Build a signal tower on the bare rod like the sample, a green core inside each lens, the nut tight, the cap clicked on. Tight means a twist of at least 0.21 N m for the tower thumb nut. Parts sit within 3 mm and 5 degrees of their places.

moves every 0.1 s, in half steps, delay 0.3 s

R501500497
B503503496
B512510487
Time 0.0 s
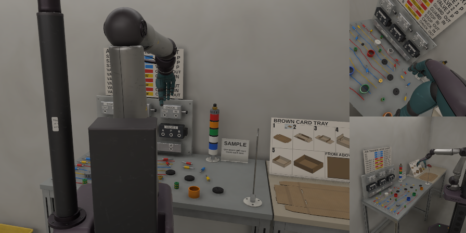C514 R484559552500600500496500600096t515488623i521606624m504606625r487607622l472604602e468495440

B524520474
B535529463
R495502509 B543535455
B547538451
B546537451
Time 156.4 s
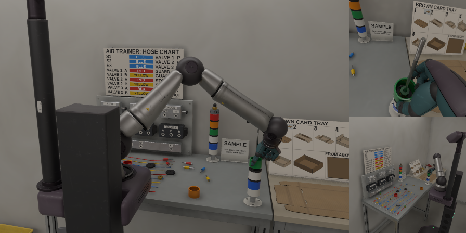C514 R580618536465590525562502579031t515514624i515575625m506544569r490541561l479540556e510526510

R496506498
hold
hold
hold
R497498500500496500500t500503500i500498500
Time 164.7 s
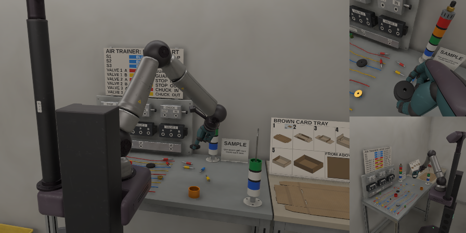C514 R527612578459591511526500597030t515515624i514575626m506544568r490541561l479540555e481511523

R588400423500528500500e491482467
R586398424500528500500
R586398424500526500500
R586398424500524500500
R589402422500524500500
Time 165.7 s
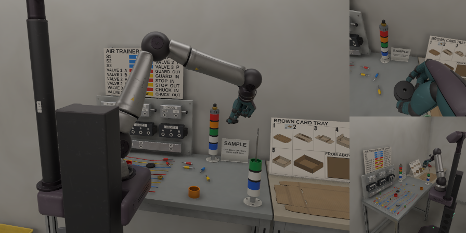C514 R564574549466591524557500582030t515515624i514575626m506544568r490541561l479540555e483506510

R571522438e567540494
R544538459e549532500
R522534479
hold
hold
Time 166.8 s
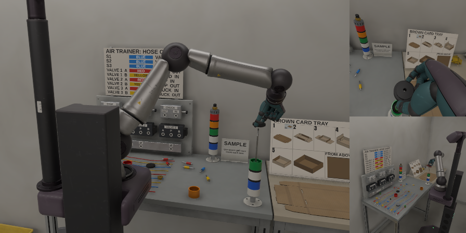C514 R581577536467591526562500579030t515515624i514575626m506544568r490541561l479540555e498514508

hold
R494498499
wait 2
R496502498
R496506498
R496508498503500500500
R496508498
R498512497
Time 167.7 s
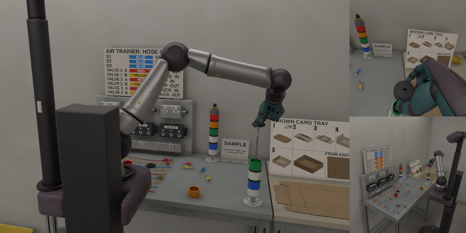C514 R580577536467591526562500579030t515515624i514575626m506544568r490541561l479540555e497514508

R498516497
R499524498
R497534500
R497558500
R496582498
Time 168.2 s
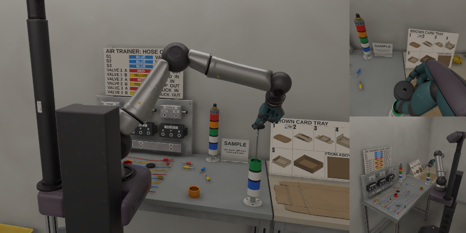C514 R580580536467590527562499579030t515515624i514575626m506544568r490541561l479540555e498515508

R496608498
R497622500e535536515
R497620500e536540516
R497608500
R496584498
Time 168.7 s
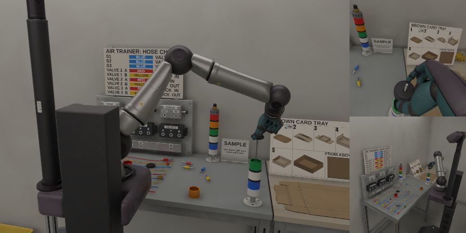C514 R580594536466590527562499579030t515515624i514575626m506544568r490541561l479540555e502518509

R496558498
R496532498
hold
hold
hold
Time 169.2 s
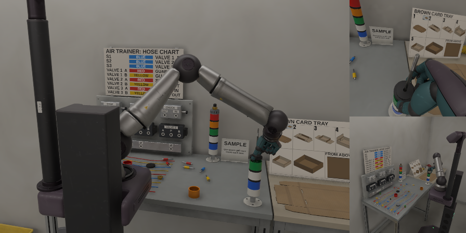C514 R580613536466590527562500579030t515515624i514575626m506544568r490541561l479540555e508524511

R499500498499496498500t500503500i501497500
R499498498500492500500t500501500i500499500
R497498500500490500500t500499500i500501500
R500496497500492500500t500497500i500503500
R510490483500494500500t500495500i500505500
R520480466t500492500i500511500m500500503r500500502l500500502
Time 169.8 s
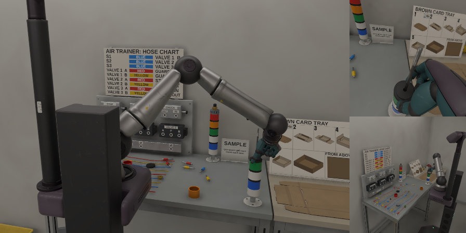C514 R580614536466590526560499580030t515514624i515575626m506544568r490541561l479540555e509525511

R520470442t500496500i500508500m500500504r500499503l500499503
R509462423m500500504r500498503
R475462412500496500500m500500503r500499503l500499503
R437468415500492500500e472458474
R398482435500486500500e455448485
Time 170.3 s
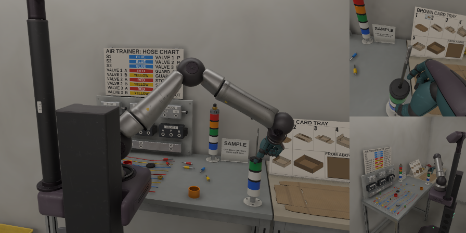C514 R583610528465590525557500582042t515508624i515586626m506544572r490540563l479540557e511526507

R375496461500482500500i500499500r500500501e442444494
R360510489500476500500e437448501
R354518508500472500500e436452506
R352524523500468500500
R352528533500466500500
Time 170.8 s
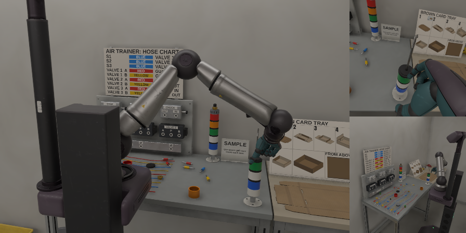C514 R566607517464591522550499587042t515508624i515585626m506544574r490540566l479539559e502516503

R354532542500464500500
R356532546500464500500
R358532549498462501500
R359534550498460501500
R360534552498460501500e457484518
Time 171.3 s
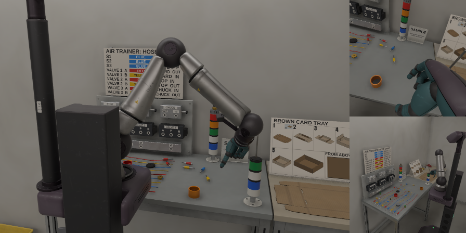C514 R540612522460591514532499595041t515508624i515585626m506544574r490540566l479539559e490509505

R360536555501458502500e461488521
R360536555500458500500
R363536555500458500500
R363534555500458500500
R362534554500456500500
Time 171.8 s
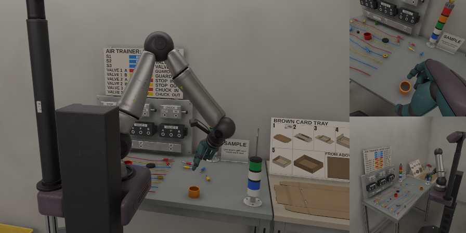C514 R510620533458591501502500600041t515508624i515585626m506544574r490540566l479539559e481505508

R360534555500456500500
R360534552500456500500
R360534552500458500500
R359534550501460502500e471508545
R358532549501460502500
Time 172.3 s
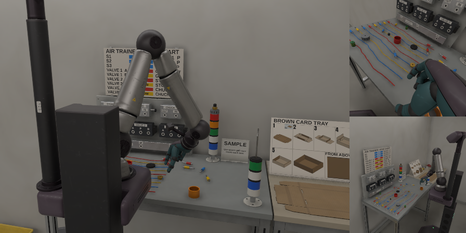C514 R485626543459591490475500597041t515508624i515585626m506544574r490540566l479539559e475504512

R358532549500462500500
R360532548500462500500
R359532546500464500500
R358530544503466500500
R358530544503466500500
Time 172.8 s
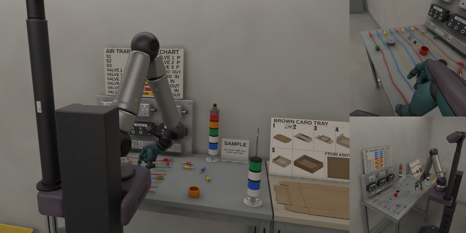C514 R455634554464590477447501585041t515508624i515585626m506544574r490540566l479539559e469507522

R356530543503468500500
R356530543500472500500e448532561
R356528543500474500500e441534559
R357526540500478500500e439536556
R360526538501484502500e441536552
